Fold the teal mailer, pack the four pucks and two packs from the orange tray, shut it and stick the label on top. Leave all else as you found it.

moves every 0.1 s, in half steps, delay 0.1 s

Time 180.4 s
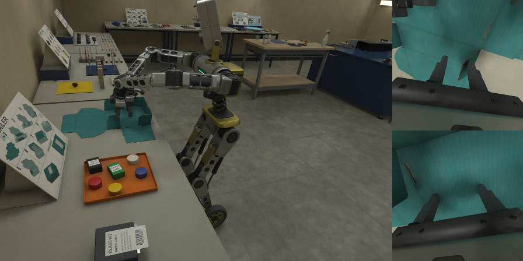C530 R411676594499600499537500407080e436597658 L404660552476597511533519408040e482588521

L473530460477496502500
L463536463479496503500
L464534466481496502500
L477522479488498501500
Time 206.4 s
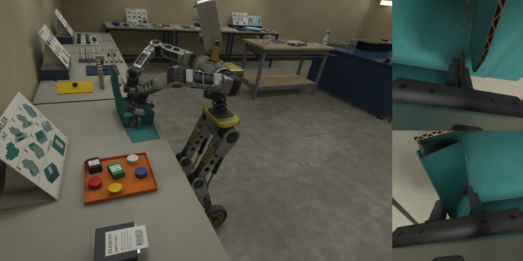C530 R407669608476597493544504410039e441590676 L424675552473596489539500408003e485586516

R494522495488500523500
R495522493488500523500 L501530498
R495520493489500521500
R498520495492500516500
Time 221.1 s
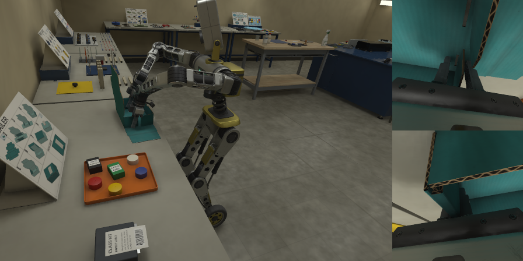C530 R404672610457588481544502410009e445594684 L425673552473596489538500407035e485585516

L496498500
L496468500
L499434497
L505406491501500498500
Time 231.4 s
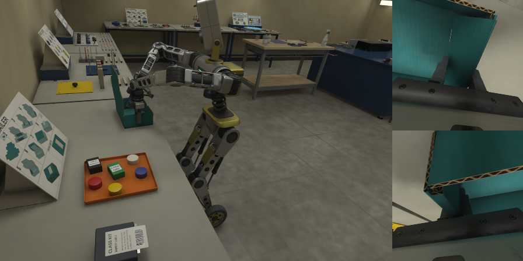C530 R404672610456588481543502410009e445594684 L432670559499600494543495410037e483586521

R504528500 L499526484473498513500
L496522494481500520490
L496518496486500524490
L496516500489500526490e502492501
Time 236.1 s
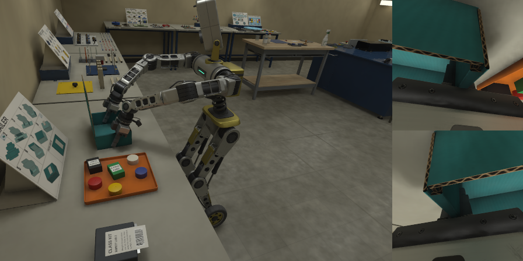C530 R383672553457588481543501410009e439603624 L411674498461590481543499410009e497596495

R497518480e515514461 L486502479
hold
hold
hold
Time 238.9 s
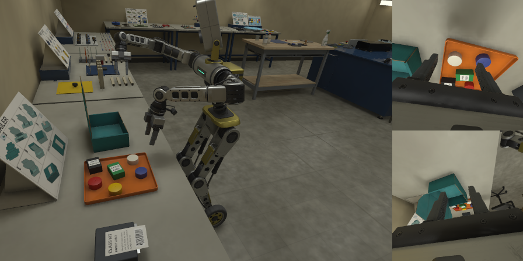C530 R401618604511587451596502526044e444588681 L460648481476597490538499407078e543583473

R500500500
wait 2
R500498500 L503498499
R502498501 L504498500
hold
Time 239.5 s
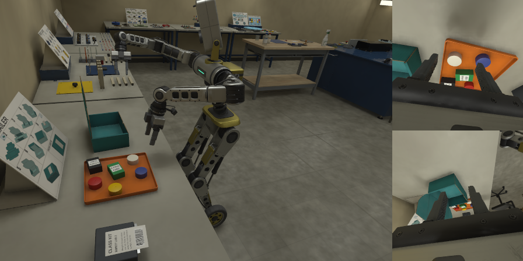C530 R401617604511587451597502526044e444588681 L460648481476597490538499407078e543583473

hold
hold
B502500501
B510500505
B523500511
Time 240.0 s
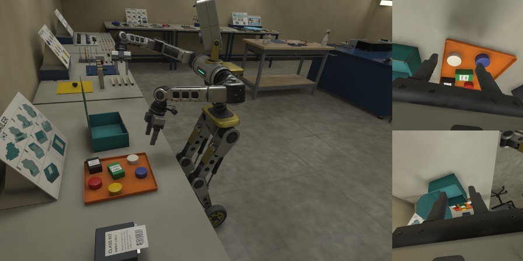C530 R400617603511587451596503526044e442588680 L460648480476597489538499408078e543583472

B537501519
B549501525
R497502496 L499502497 B557501528
B560501529
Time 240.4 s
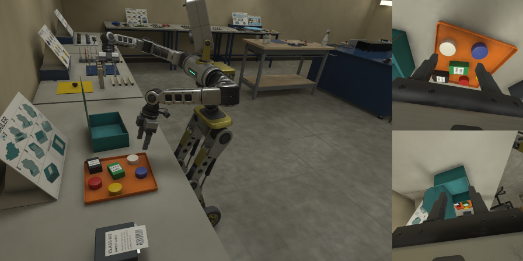C530 R382617585515587452594502533044e419588665 L451648466477597488545499410078e534583464

B558502529
B553502527
B545501523
B533500517
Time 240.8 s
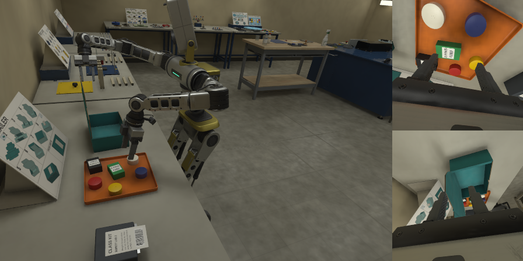C530 R362618561519587454591502541044e393588644 L440648449478597486552499414078e523583454

L501498503 B519500510
hold
hold
R501498503
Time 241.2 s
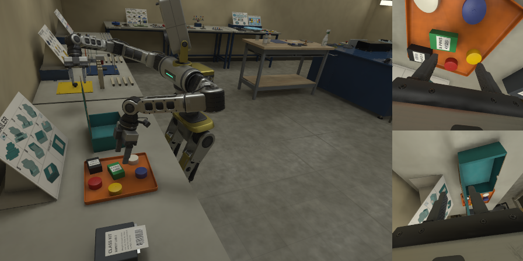C530 R359617557519587454591502542044e388588640 L439648445479597486553499415078e522583452

R499500502
hold
hold
L536492514507508486500
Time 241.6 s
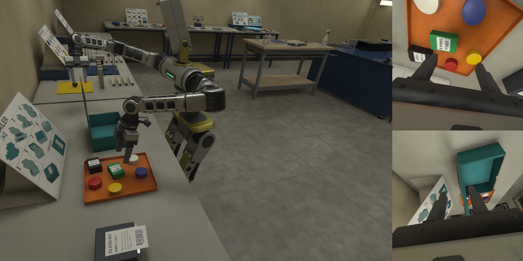C530 R359617557519587454591502542044e388588640 L439648445479597486553499415078e522583452

L569484524516514472500
L577480525517514471500
L567484523515514474500
L537490515511508483500
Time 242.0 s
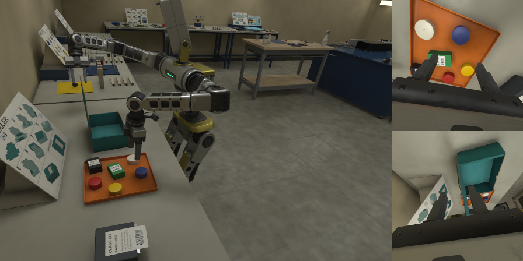C530 R359617557519587454591502542044e388588640 L453644450497600498544500410078e527583452

L512498506
hold
hold
hold
hold
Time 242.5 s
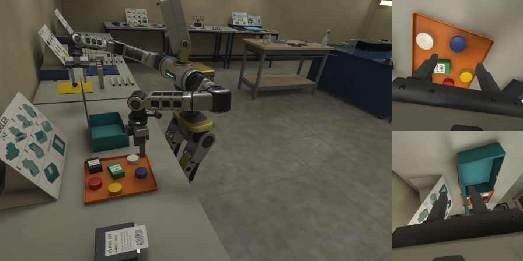C530 R358617557519587454591502542044e388588640 L455644451500600500543500410078e527583452

L502530501
L502562501
L504584500
L504588500
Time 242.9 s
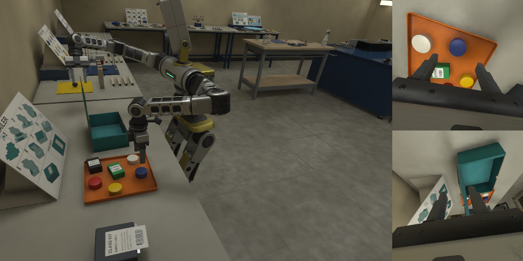C530 R358617557519587454591502542044e388588640 L455656451500600500543500410078e526586452

L504584502
L500572500
L500556500
L500540500
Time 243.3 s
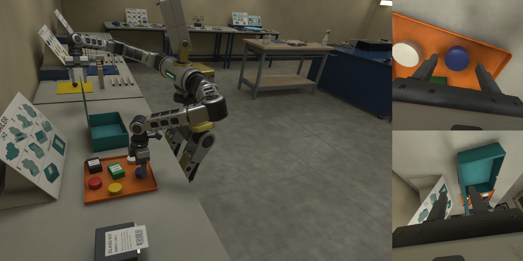C530 R358617557519587454591502542044e388588640 L456672451500600500543500410078e523591451

L500522500
L500506500500500500470
hold
hold
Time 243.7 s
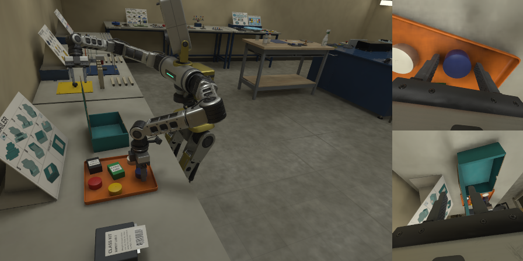C530 R358617557519587454591502542044e388588640 L456674451500600500543500410050e522592451

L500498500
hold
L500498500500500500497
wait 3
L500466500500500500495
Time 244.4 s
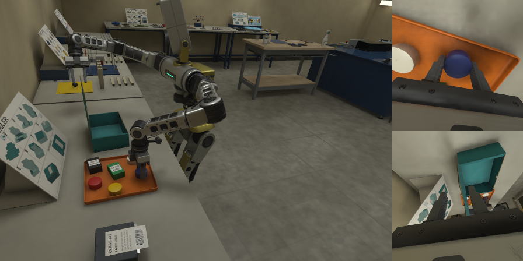C530 R358617557519587454591502542044e388588640 L456674451500600500543500410050e523592451

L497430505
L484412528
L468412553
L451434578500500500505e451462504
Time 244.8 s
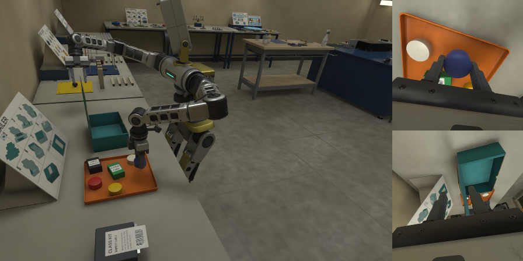C530 R359617557519587454591502542044e388588640 L452657457500600500543500410051e523587451

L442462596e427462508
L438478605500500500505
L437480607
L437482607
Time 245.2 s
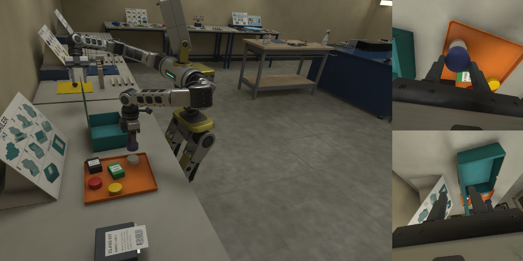C530 R358617557519587454591502542044e388588640 L439650479500600499543499410050e505580454

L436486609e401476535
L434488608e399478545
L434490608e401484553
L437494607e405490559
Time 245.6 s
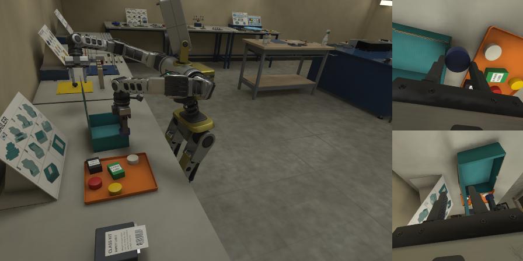C530 R358617557519587454591502542044e388588640 L425647503500600499543499410050e482575463

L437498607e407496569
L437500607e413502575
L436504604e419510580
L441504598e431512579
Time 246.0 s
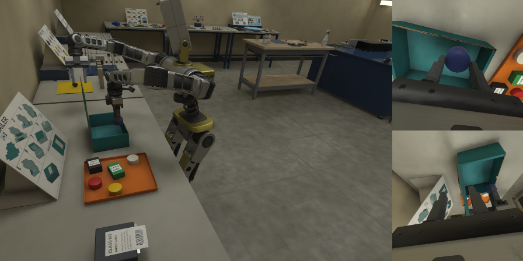C530 R358617557519587454591502542044e388587640 L411648526500600499543499410050e463576480

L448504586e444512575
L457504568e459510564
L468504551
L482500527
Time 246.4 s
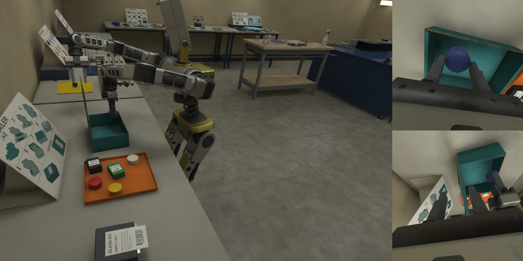C530 R358617557519587454591502542044e388588640 L401649542500600500543499410050e453578494

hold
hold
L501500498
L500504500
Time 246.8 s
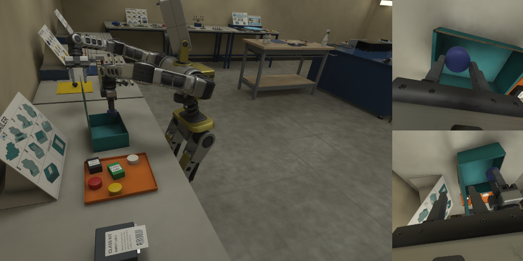C530 R358617557519587454591502542044e388588640 L401648543500600500543500410050e453578495

L500528500
L500554500
L500572500
L498578499
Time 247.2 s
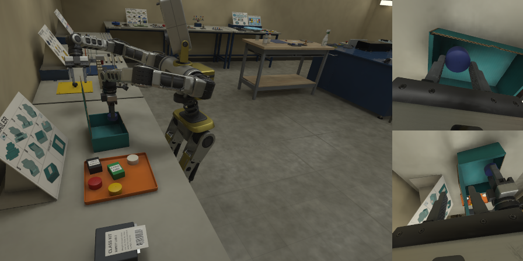C530 R358617557519587454591502542044e388588640 L401659543500600500543500410050e451584495

L500572500
L500560500
L500546500
L500532500
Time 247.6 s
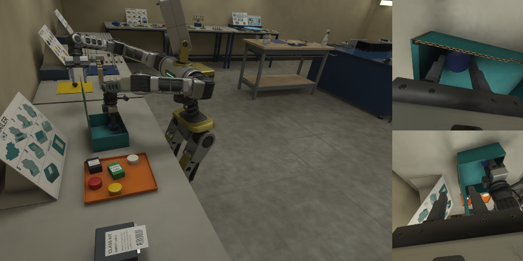C530 R359617557519587454591502542044e388587640 L401670543500600500543500410050e449591496

L500530500
L500528500501500498510
hold
L503522499
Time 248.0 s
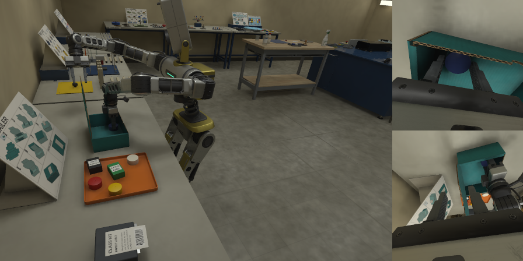C530 R358618557519587454591502542044e388588640 L401674543500600500543500410061e449593497

hold
hold
hold
hold
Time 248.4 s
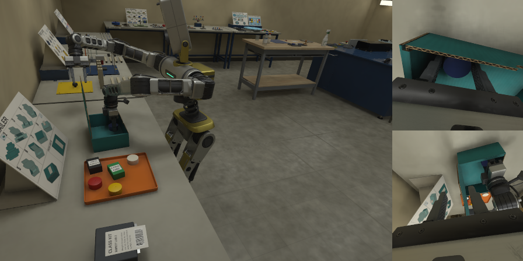C530 R358617557519587454591502542044e388588640 L401674543500600500543500410061e449593496

hold
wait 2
L498466499
L498428499
L501400494e513440491
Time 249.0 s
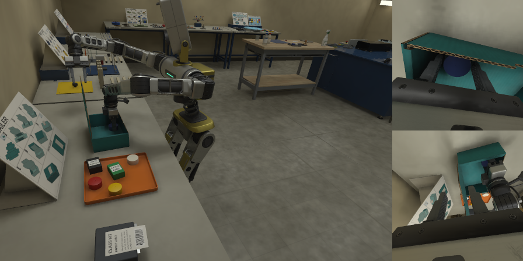C530 R358617557519587454591502542044e388588640 L400669543500600500543500410061e450588496

L503394481500500500517
L507422443498500504500
L512462401496500507500
L514492379495500509500
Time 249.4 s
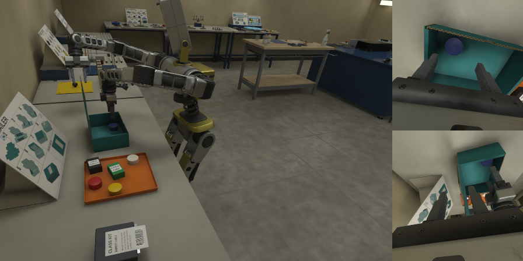C530 R358617557519587454591502542044e388588640 L402650534497600499543500410078e457578486

L514504375495500511500
L514508375495500511500e561496432
L514510375495500509500
L514510375494500508500
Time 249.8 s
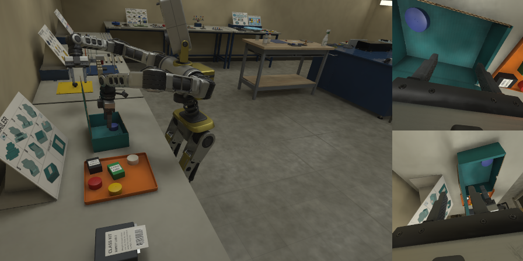C530 R358617557519587454591502542044e388588640 L405651507489599496543501410078e471578470

L514510375493500510500
L514508375494500512500
L516508376493500514500e568510458
L514508375493500514500e565510465
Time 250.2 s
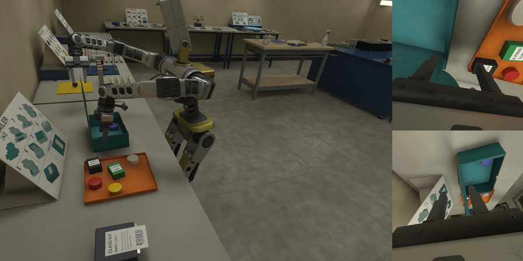C530 R358617557519587454591502542044e388588640 L408653480481598491543500410078e486581460

L514508375494500512500
L514510375495500511500
L513508377496500507500
L512506387496500504500
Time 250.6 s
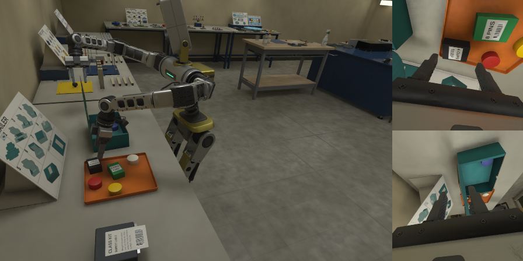C530 R358617557519587454591502542044e388588640 L411655452473595488543500410078e497585454

L512506401496498504500
L509504420497498505500
L507504438498500504500
L504502466
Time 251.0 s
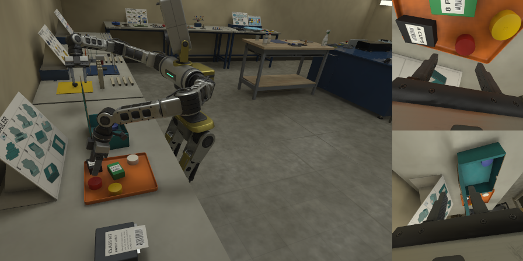C530 R358617557519587454591502542044e388588640 L414656432470594486543500410078e500589453

L501500489
hold
hold
hold
hold
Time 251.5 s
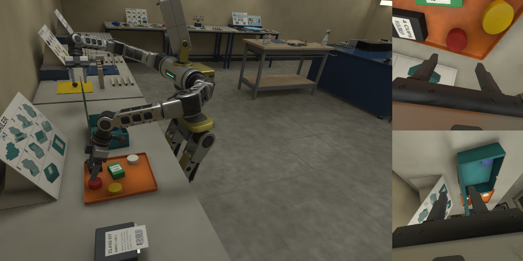C530 R358617557519587454591502542044e388588640 L414656429470594485543500410078e500589453

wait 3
L498526508
L496554512e490514502
L498568508e487516503
L498562504e486522502
